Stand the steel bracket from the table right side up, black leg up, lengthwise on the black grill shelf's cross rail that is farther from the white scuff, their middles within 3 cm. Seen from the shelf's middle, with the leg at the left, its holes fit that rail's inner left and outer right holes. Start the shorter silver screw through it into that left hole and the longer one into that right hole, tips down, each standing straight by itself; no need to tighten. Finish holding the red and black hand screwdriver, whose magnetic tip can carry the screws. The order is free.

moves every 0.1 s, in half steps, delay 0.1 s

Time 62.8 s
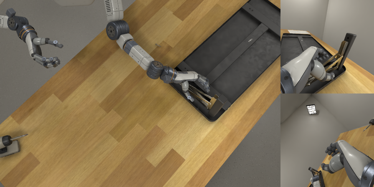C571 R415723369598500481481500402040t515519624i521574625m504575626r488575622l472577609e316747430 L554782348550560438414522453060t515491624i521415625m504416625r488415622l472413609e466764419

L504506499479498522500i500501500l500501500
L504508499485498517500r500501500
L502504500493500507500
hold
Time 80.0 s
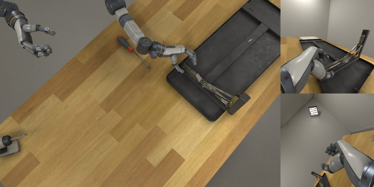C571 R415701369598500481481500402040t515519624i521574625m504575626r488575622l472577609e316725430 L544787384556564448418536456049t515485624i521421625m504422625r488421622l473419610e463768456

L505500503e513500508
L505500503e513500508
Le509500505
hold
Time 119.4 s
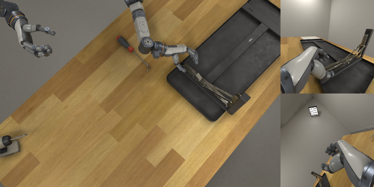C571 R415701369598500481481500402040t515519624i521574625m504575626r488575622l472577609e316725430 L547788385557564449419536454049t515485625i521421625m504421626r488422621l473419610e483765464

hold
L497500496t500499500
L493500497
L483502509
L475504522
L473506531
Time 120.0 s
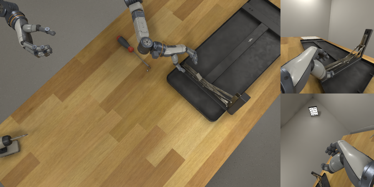C571 R415701369598500481481500402040t515519624i521574625m504575626r488575622l472577609e316725430 L545788386557564449419536454048t515485625i521421625m504421626r488422621l473419610e482766464

L477506532
L494506525e502500524
L509504515e511496514
L509502507
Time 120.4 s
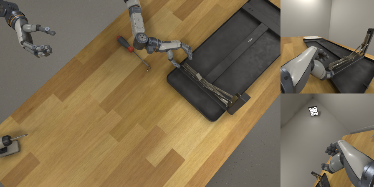C571 R415701369598500481481500402040t515519624i521574625m504575626r488575622l472577609e316725430 L541789392558564449419536454048t515485625i521421625m504421626r488422621l473419610e480767471

hold
hold
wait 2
L502500498
hold
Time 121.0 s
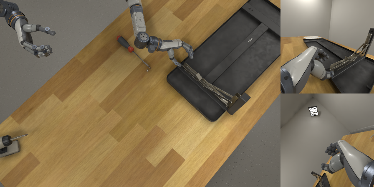C571 R415701369598500481481500402040t515519624i521574625m504575626r488575622l472577609e316725430 L542789393557564449419536454048t515485625i521421625m504421626r488422621l473419610e481767472

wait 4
L502500500
hold
Lt501500500
hold
Lt501500500
hold
hold
L493498507
L483494517
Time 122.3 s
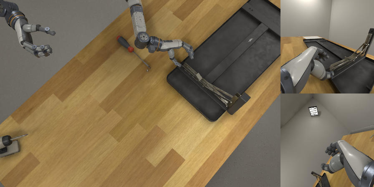C571 R415701369598500481481500402040t515519624i521574625m504575626r488575622l472577609e316725430 L542789393557564449419536454049t515485624i521421625m504421626r488422621l473419610e481767472

L473482521
L467464520
L462438512
L460420505
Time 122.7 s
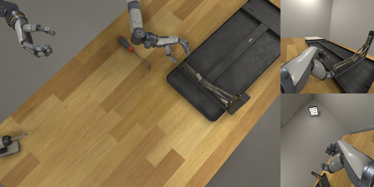C571 R415701369598500481481500402040t515519624i521574625m504575626r488575622l472577609e316725430 L536783397558564449419536454049t515485624i521421625m504421626r488422621l473419610e478768477

L463422498e497502484
L469434495e503500479
L483462495
L496488499
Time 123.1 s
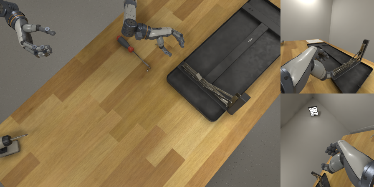C571 R415701369598500481481500402040t515519624i521574625m504575626r488575622l472577609e316725430 L528767396558564449419536454049t515485624i521421625m504421626r488422621l473419610e478768473

hold
hold
hold
Lt499503500i499496501m500505498r500501500
Lt500511501i498487501m500521487r500513496l501506499
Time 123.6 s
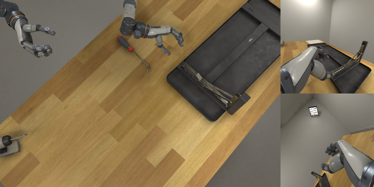C571 R415701369598500481481500402040t515519624i521574625m504575626r488575622l472577609e316725430 L528767396558564449419536454049t515485624i521421625m504422626r488422621l473419610e478768473

Lt500520500i496479500m501529472r501530479l503525492
Lt500523499i495478498m502527458r502536456l506540472
Lt500517498m502515467r502523453l505533456
Lm501503481r501508471l502516463
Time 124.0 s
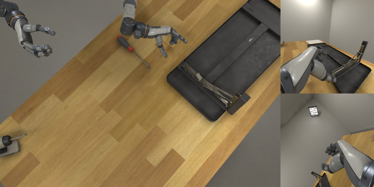C571 R415701369598500481481500402040t515519624i521574625m504575626r488575622l472577609e316725430 L528767396558564449419536454066t515507624i516397625m506454589r489458588l478454592e478768473

Lm500502493l500502478
Lm500500495r500500498
L495502497502502502500t500495501i500505501r500500496l501499496
L474516488508514509500t500492501
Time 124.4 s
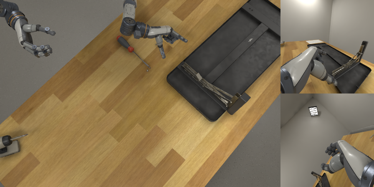C571 R415701369598500481481500402040t515519624i521574625m504575626r488575622l472577609e316725430 L528767396557564449419536454070t515512623i515396624m506456576r490460569l478462561e478768473

L450534480515528518500t500487501i500509500
L442540477520534521500t500489500i500507499
L442540477520534523500
L439542476520534523500t500492495i499509489e502500502
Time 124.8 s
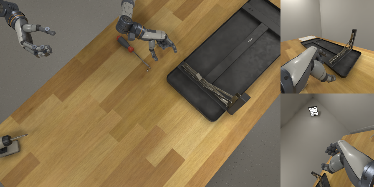C571 R415701369598500481481500402040t515519624i521574625m504575626r488575622l472577609e316725430 L517774392537577448407529476050t515498624i515409626m506456575r490460566l479461559e476768475

L439542476520534521500t500492490i500512483e506498497
L441540475520534521500t500489484i501510484e503498493
L441542473520534523500t501491486i502509491e502500488
L443542473520532523500t501490492i502510498e503500483
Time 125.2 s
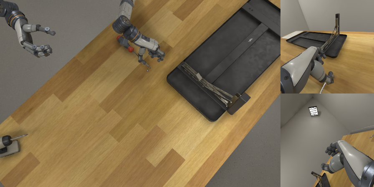C571 R415701369598500481481500402040t515519624i521574625m504575626r488575622l472577609e316725430 L502784387510588454401513504032t516486612i516423609m506456575r490460566l479461559e477768474

L447538474518530521500t501490497i501512500
L465524485510520513500t501489499i500505500
Lt501494500
Lt500498498i501505497m500500498r500499498l500500499
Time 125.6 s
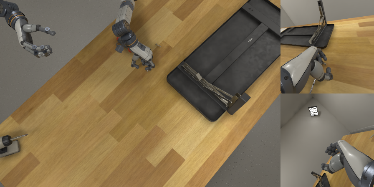C571 R415701369598500481481500402040t515519624i521574625m504575626r488575622l472577609e316725430 L492791383492593464403500522014t517474606i517433608m506456575r490460566l479461559e477768471

Lt499504500i500503500m500501500r500499500l500500501
Lt500499500l500500501
Lm500500501r500500501l500500501
L500500500t501496500
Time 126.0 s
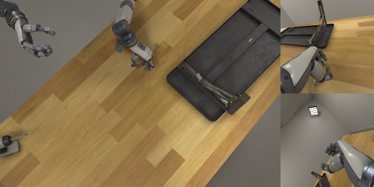C571 R415701369598500481481500402040t515519624i521574625m504575626r488575622l472577609e316725430 L492791383492593463402500522012t517473606i517435608m506457574r490459566l478461560e477768471

L508504501500508500500t500497499i501504498m500499499r500500499l500500499
L521512505500524500500t500499499i500502499m500499500
L527518506500534500500t500497499i501504498m500500498r500500498l501500498
L527520506500534500500t500500501i500500501m500500501r500501500l501500500
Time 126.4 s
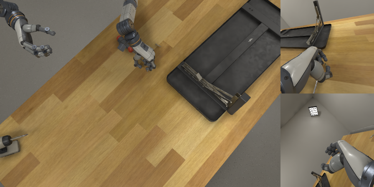C571 R415701369598500481481500402040t515519624i521574625m504575626r488575622l472577609e316725430 L495793383488593465406500534008t517470605i518438607m506456574r490460566l478461559e480767474

L519520505500524500500t500500501i500499501r500500501
L511522502l500500501
L504526501
L500526500500500500500
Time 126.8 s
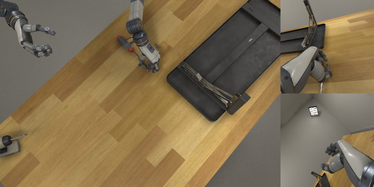C571 R415701369598500481481500402040t515519624i521574625m504575626r488575622l472577609e316725430 L499798384482593467412500547008t517470606i518437608m506456574r490460566l479461559e487764480

L500520500
hold
hold
hold
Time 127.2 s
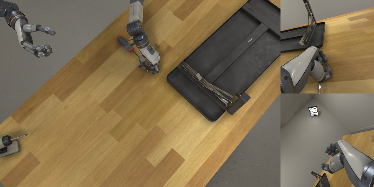C571 R415701369598500481481500402040t515519624i521574625m504575626r488575622l472577609e316725430 L499801384482593467412500547008t517470606i518437608m506456574r490460566l478461559e486764480

L498500500
Lt500495500i500505500
hold
Li500505500
Lt500498500i501505500
Li501505500
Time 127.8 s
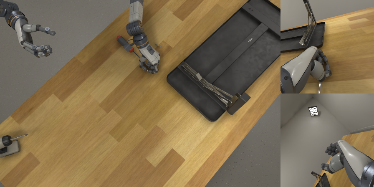C571 R415701369598500481481500402040t515519624i521574625m504575626r488575622l472577609e316725430 L498801384482593467412500547001t517465606i518442608m506456574r490460566l478461559e486765480

Lt500498500i501505500
Lt500497500i500505500
Lt500497500
Lt500500499i500501499
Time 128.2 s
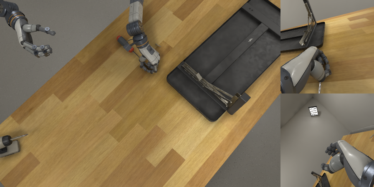C571 R415701369598500481481500402040t515519624i521574625m504575626r488575622l472577609e316725430 L498801384482593467412500547000t517464607i519447609m506456574r490460566l478461559e486765480

Lt501498497i501503497m500500497r500500497l500500498
Ll501500497
Lt501496498i501504498m500500497r500500497
Lt500496499m500500497r500500497l501499497
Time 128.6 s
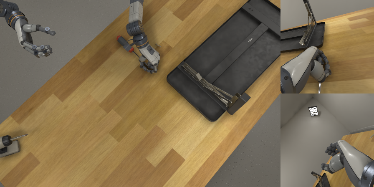C571 R415701369598500481481500402040t515519624i521574625m504575626r488575622l472577609e316725430 L498801384482593467412500547000t518464605i519448607m506456572r490460564l479461557e486765480

Lm500500497r500500497
Lt500497500m500500497r500500497l500500498
Lt500499500i500502499m500500497r500499498l500499498
L500494500l500499499
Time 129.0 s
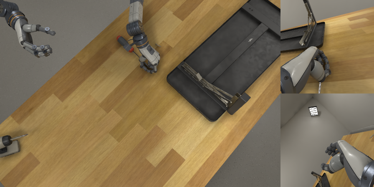C571 R415701369598500481481500402040t515519624i521574625m504575626r488575622l472577609e316725430 L498801384482593467412500547000t517463606i520448608m506456568r490460560l479460554e486765480

L500486500
L500476500m500500501l500500501
L500470500
L500468500
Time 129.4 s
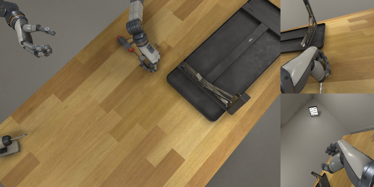C571 R415701369598500481481500402040t515519624i521574625m504575626r488575622l472577609e316725430 L498796385482593467412500547000t517464606i519448608m506456568r490459560l478459554e487764480

L500470500e513494494
L500482500
hold
hold
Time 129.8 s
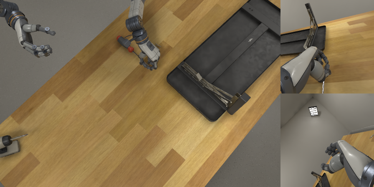C571 R415701369598500481481500402040t515519624i521574625m504575626r488575622l472577609e316725430 L498792384482593467412500547000t517464606i519448608m506456568r490459560l478459554e488763479

L474490492504516489500
L449478484508530476500
L438474482510534472500
L438476482510534474500
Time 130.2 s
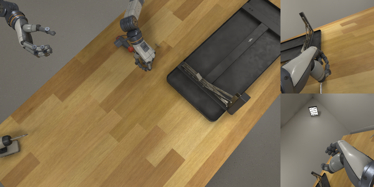C571 R415701369598500481481500402040t515519624i521574625m504575626r488575622l472577609e316725430 L490788382490596474422509562000t517464606i519448608m506456568r490459560l478459554e489763474

L439476484510536474500
L439476484510536472500
L438476482510534472500
L438480482508534474500
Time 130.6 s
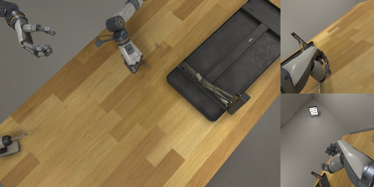C571 R415701369598500481481500402040t515519624i521574625m504575626r488575622l472577609e316725430 L478784379503598482441517579000t517464606i519448608m506456568r490459560l478459554e490763468

L439486484508536474500
L439494484510536474500e492494455
L439502484510534474500e489494455
L437510484510534474500
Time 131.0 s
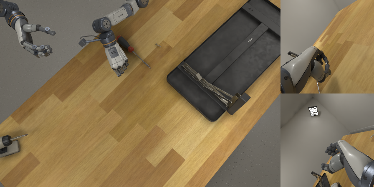C571 R415701369598500481481500402040t515519624i521574625m504575626r488575622l472577609e316725430 L465781375519597486468520593000t517464606i519448608m506456568r490459560l478459554e488762457

L437518484510534474500
L437524484510536474500
L439528484508536474500
L439532484508536474500
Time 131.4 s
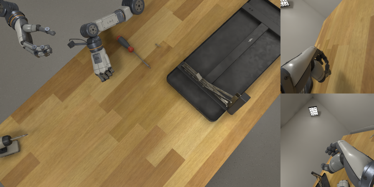C571 R415701369598500481481500402040t515519624i521574625m504575626r488575622l472577609e316725430 L452785371535593486498516599000t517464606i519448608m506456568r490459560l478459554e483761449

L439532484510534474500
L437532486510534474500
L437530486508536474500
L443528487508534476500t501497499i500503499
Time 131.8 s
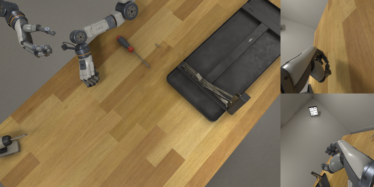C571 R415701369598500481481500402040t515519624i521574625m504575626r488575622l472577609e316725430 L439792368549585481527506596000t517464606i519448608m506456568r490459560l478459554e476761442

L466516491506520487500m500500499
hold
hold
hold
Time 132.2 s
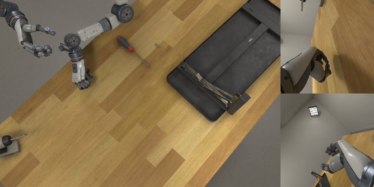C571 R415701369598500481481500402040t515519624i521574625m504575626r488575622l472577609e316725430 L433795366554581477539500592000t517463606i519448608m507456567r490459560l478459554e471760439

Lm500500501
L500504500r500500501
L502514500
L502524500
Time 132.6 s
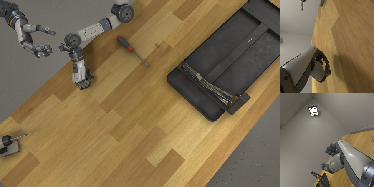C571 R415701369598500481481500402040t515519624i521574625m504575626r488575622l472577609e316725430 L433796366554581478539500592000t517463606i519448608m507456568r490459560l478459555e471760439

L500522500
L500514500t501498500i501502499
Lt500499500i500501500
L500502500t500501500i500499500
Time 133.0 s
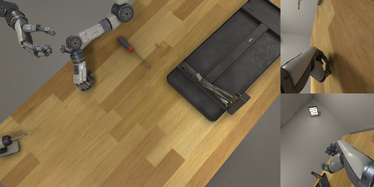C571 R415701369598500481481500402040t515519624i521574625m504575626r488575622l472577609e316725430 L433800366554581478539500592000t518463607i519448608m507456568r490459561l478459555e471760440

Lt500503500i499497500
Lt500505500i499495500
Lt500510500i499487499m500500502r500500502l500500502
Lt500506501i499490499m500501503r500501503
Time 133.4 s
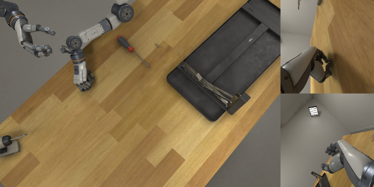C571 R415701369598500481481500402040t515519624i521574625m504575626r488575622l472577609e316725430 L433800366554581478539500592002t517467607i518444609m507456568r490459561l478459555e471761440

Lt500502500m500501504
Lm500500504r500501503l500500502
Lr500500502
Lm500499502r500500502
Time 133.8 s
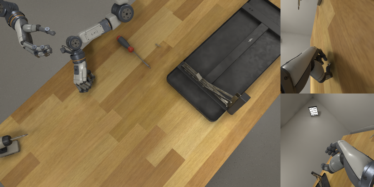C571 R415701369598500481481500402040t515519624i521574625m504575626r488575622l472577609e316725430 L433800366554581478539500592010t517471607i518435608m507457573r490460564l478460557e471761440

Ll501501502
hold
Ll501501501
hold
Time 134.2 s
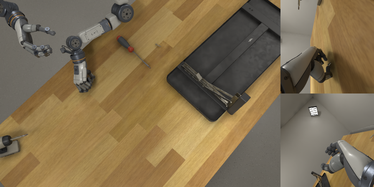C571 R415701369598500481481500402040t515519624i521574625m504575626r488575622l472577609e316725430 L433800366554581478539500592010t517471607i518435608m507456574r490460566l479460559e471761440

hold
hold
hold
hold
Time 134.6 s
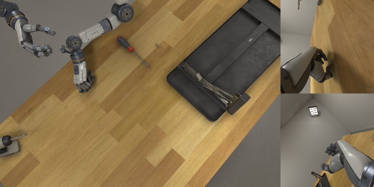C571 R415701369598500481481500402040t515519624i521574625m504575626r488575622l472577609e316725430 L433800366554581478539500592010t517471607i518435608m507456574r490460566l479461559e471761440

L500472500e506492489
L504446501
L518440509500500502500
L536448522503502506500
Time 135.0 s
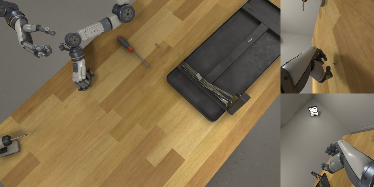C571 R415701369598500481481500402040t515519624i521574625m504575626r488575622l472577609e316725430 L435790367553582477539500592011t517471607i518435608m507456574r490460566l479461559e474759438

L559460539506502511500
L579470550509502517500
L588472556509502519500
L590472556509502517500
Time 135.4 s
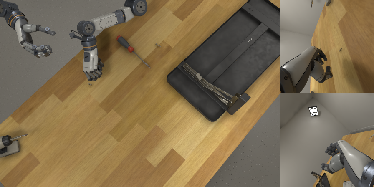C571 R415701369598500481481500402040t515519624i521574625m504575626r488575622l472577609e316725430 L448784376544587480540500591011t517471607i518435608m507456574r490460566l479461559e486758444

L588474556511502516500
L588476556511502516500e601430572
L588486554509502517500
L584496553509502517500
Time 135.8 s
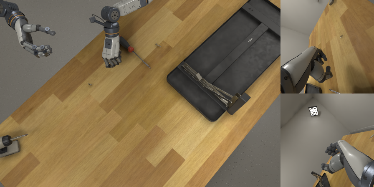C571 R415701369598500481481500402040t515519624i521574625m504575626r488575622l472577609e316725430 L467778388532594486542499591011t517471607i518435608m507456574r490460566l479461559e508747460

L561502541506500513500
L543506527506500509500
L536512520505500505500
L534512519503502506500e526390498
